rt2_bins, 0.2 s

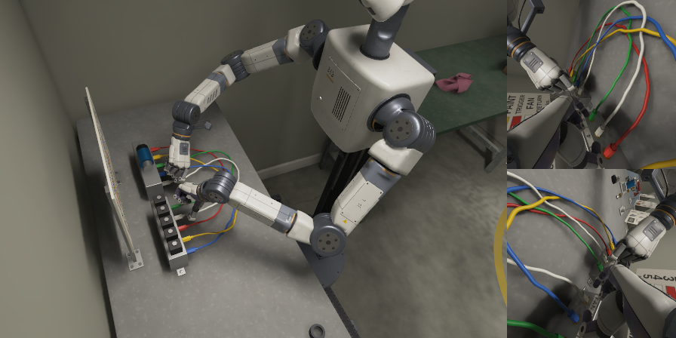R 598 -165 83, 52 -16 -84, -1 98 -19, 28, tips 16 18 110, 16 78 112, 6 44 74, -10 40 66, -21 39 60. L 596 1 81, 52 12 -85, -2 99 12, 31, tips 16 -17 111, 15 -82 113, 6 -44 74, -10 -40 66, -21 -39 60. Base. Camera 716 612 1026, -32 -56 -76, -91 40 9

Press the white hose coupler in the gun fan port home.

0 116 102 145 133 129 113 150 128 126 128 128 129 129 128 128 128 128 128 128 128 128 128 114 148 145 124 131 143 150 127 129 128 128 129 128 128 128 128 128 128 128 128 128 128 128 128 128
